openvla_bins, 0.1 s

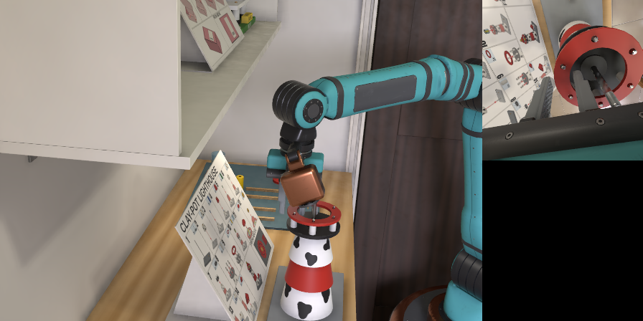R 107 99 1232, -3 93 37, 99 9 -14, 30. Camera 1557, 3 -93 -37

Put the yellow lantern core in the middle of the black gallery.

128 123 126 128 128 128 81
